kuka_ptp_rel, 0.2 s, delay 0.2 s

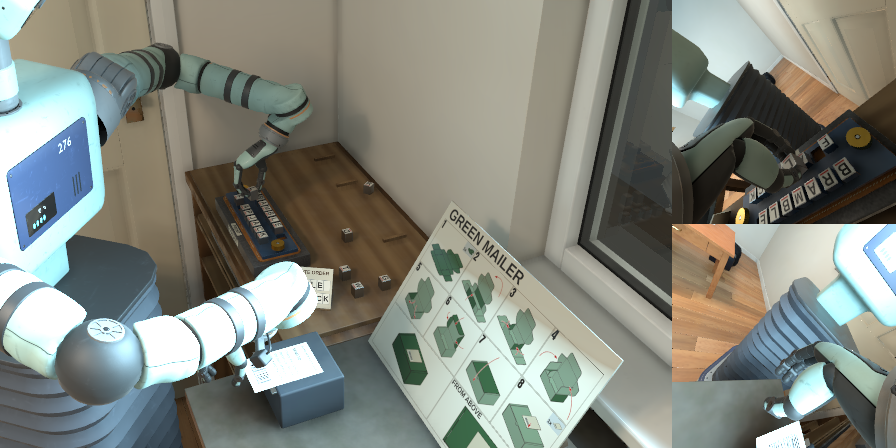R joints 78 32 -82 86 150 -108 -75, 361 -54 113, -3 -2 -100, -100 6 3, 30, tips 12 18 104, 21 61 106, 5 61 105. L joints -25 73 15 104 150 -130 -82, 189 482 109, 0 -1 -100, 66 75 0, 14, tips 13 -25 104, 19 -51 105, 6 -51 105. Torso joints 278. Base. Camera 769 -801 933, -24 80 -55, 96 29 0

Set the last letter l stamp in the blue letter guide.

R: PTP_REL {A1 -0.01, A2 0.04, A3 0.01, A4 0.09, A5 -0.04, A6 0.04, A7 0.03}
R: GRIP(30.5)
L: PTP_REL {A1 1.07, A2 -2.08, A3 -1.63, A4 -0.90, A5 -2.53, A6 -0.24, A7 -1.30}
L: GRIP(0.0)
